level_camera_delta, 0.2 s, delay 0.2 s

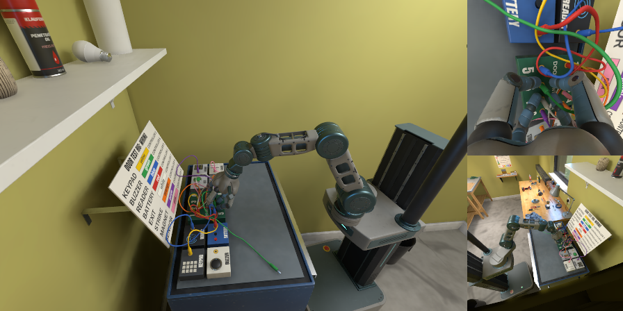R -85 646 623, -43 90 -3, -69 -31 65, 28, tips 0 -24 158, 24 0 158, 0 24 158, -24 0 157. Base. Camera 1676, -1 55 83, 100 1 0

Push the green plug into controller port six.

R517468501500500500505t500499500i500500500m500504501r500500500 B500500500
